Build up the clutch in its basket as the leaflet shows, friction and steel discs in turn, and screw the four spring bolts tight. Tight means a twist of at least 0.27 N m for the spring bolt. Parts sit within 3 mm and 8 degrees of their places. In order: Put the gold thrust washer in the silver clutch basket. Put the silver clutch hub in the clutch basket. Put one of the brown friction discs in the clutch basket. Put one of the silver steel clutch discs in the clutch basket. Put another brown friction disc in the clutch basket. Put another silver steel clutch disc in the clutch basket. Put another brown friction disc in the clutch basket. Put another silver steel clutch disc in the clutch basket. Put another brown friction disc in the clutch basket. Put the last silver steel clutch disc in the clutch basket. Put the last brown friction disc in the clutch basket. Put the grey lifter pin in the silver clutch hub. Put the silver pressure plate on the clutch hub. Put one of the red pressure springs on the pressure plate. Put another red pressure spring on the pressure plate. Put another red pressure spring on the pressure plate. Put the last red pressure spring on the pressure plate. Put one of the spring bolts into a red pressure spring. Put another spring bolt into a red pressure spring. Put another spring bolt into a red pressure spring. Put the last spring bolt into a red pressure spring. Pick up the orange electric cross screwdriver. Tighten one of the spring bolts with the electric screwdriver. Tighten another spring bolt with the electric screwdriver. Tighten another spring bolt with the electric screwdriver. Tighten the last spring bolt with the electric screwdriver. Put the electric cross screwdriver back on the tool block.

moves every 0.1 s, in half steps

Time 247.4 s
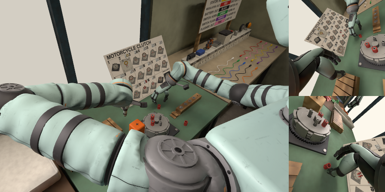C541 R532668431501600500404501473038t513513604i520564605m505564605e608620393 L487641383500600501504501400028t513481604i520441606m506441605e443567308

Ri500499500m500499500 L466516495497512500500e497498488
Rt500505500i500498500m500498500 L485508497499506502500e500494497
Rt500502500i500499500m499500500 L496502499
Rt500502500m500499500 L501498498
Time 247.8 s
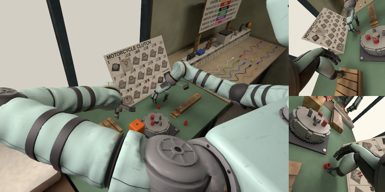C541 R532667431501600500404500472034t513516604i520562605m505561605e608620393 L482644383500600500498500400028t513481604i520441606m506441605e442567305

Rt500501500m500501500
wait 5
L503498500
hold
hold
hold
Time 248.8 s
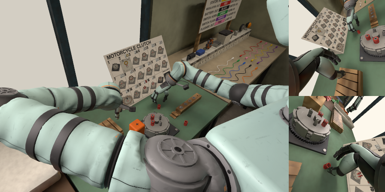C541 R532667431501600500404500472033t513516604i520562605m505562605e608620393 L482644383500600500498500400028t513481604i520441606m506441605e443567306

R503510500
R502524501
R500528500
R501528498
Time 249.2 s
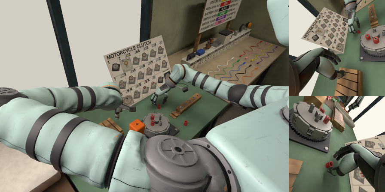C541 R531672431500600500404500472033t513516604i520562605m505562605e607621392 L482644383500600500498500400028t513481604i520441606m506441605e443567306

R503520500
R501510498
hold
hold
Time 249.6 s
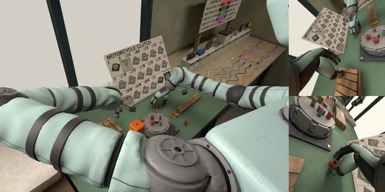C541 R531676431501600500404500472033t513516604i520562605m505562605e605621391 L482644383500600500498500400028t513481604i520441606m506441605e443567306

R503498500
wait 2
Rt499503500i500497500m500497500
Rt499505500i500495500m500495500
R502496497i500495500m500495500
